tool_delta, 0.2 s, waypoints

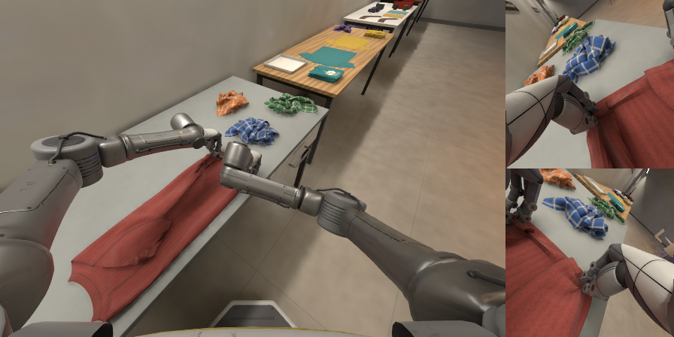R -15 624 527, 0 100 1, 47 0 88, 0, tips 17 39 135, 29 52 135, 5 56 137, -11 51 132. L -175 625 654, 0 100 0, -58 0 -82, 2, tips 16 -38 135, 27 -55 136, 8 -58 136, -11 -53 132. Base. Head 0 49. Camera 1445, 0 75 66, 100 0 0

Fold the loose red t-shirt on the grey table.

R500500502500500500500t504531488i492486494m500488494r500500499 L500501503500500500498t504471488i494514493m499510495r500501500 B500500500 E500500
